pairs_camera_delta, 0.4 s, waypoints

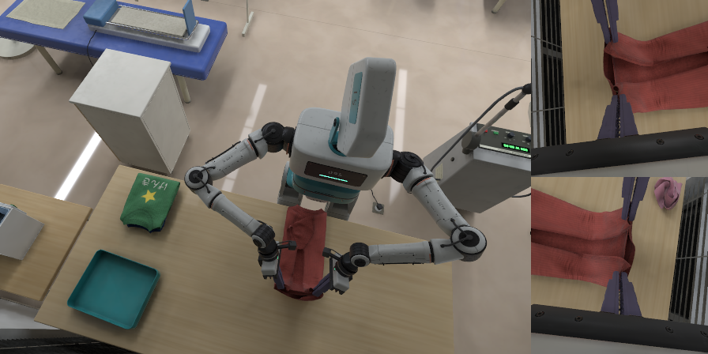R 57 401 1134, 25 80 54, -16 58 -80, 3. L 190 424 1125, -43 68 59, 15 -59 79, 3. Base. Camera 2100, 2 -46 -89

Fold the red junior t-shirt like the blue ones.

R: position x=+1 y=-4 z=+1 rotation rx=-0.6 ry=-0.3 rz=+0.1 grip=-3 | L: position x=+0 y=-5 z=+0 rotation rx=-1.3 ry=-0.4 rz=+0.2 grip=-1 | base forward=+0 left=+0 turn_left=+0.0
